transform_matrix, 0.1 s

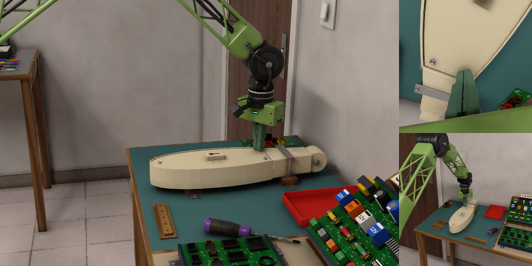R 980 -9 866, 0 0 -100, -64 77 0, 0. Base. Camera 583 -1248 1414, 18 92 -36, 98 -19 0
matrix: -0.771 -0.636 0.003 0.980 -0.636 0.771 0.001 -0.009 -0.003 -0.001 -1.000 0.866; gripper: 0.000
base: 0.000 0.000 0.000

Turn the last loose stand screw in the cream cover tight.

matrix: -0.777 -0.630 0.003 0.980 -0.630 0.777 0.001 -0.009 -0.003 -0.001 -1.000 0.865
